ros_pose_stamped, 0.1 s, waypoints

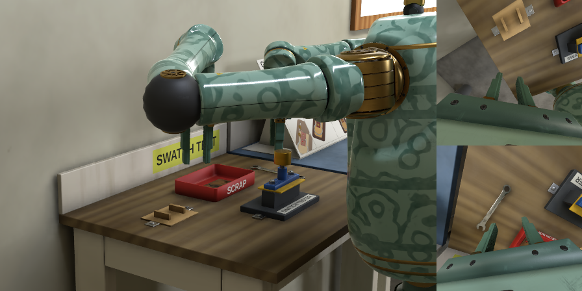R 464 -201 954, 0 1 -100, -64 77 1, 52. L 398 236 1024, 1 1 -100, -64 -77 -1, 30. Base. Camera -387 1345 1387, 54 -81 -24, -83 -56 1
right_pose: {position: {x: 0.4638, y: -0.2013, z: 0.9539}, orientation: {x: -0.342, y: 0.940, z: 0.005, w: 0.003}}
right_gripper: {position: 0.0522}
left_pose: {position: {x: 0.3979, y: 0.2360, z: 1.0236}, orientation: {x: -0.941, y: 0.337, z: -0.002, w: 0.005}}
left_gripper: {position: 0.0302}
base: {forward: 0.0000, left: 0.0000, turn_left: 0.000}

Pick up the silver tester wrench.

right_pose: {position: {x: 0.4922, y: -0.2442, z: 0.9252}, orientation: {x: 0.018, y: 1.000, z: 0.005, w: 0.002}}
left_pose: {position: {x: 0.3981, y: 0.2354, z: 1.0232}, orientation: {x: -0.941, y: 0.340, z: -0.002, w: 0.001}}
base: {forward: 0.0007, left: -0.0001, turn_left: 0.000}
